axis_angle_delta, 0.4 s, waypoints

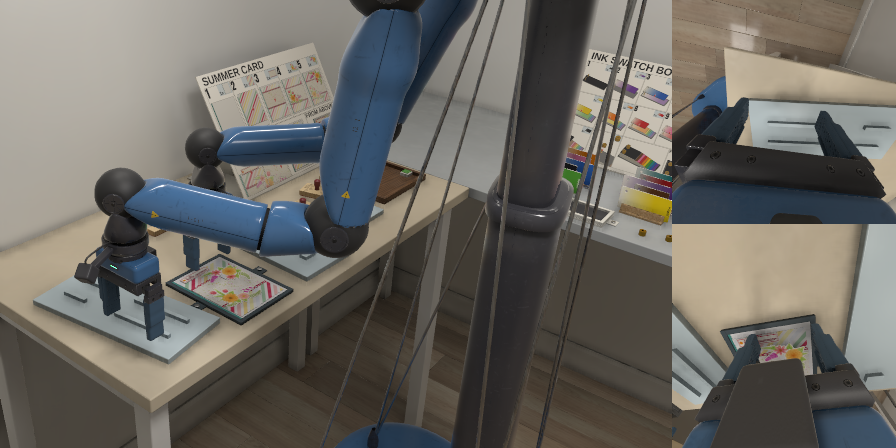R 454 60 34, 1 0 -100, -23 -97 0, 74. L 421 341 72, 0 0 -100, 97 -23 0, 94. Base. Camera -244 1160 810, 32 -82 -48, -92 -39 5

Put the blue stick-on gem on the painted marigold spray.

right position: -0.6 -1.2 3.0; rotation: 0.00 0.00 1.00 2.4; gripper: 3.7
left position: 0.0 0.0 0.0
base: 0.0 0.0 0.0
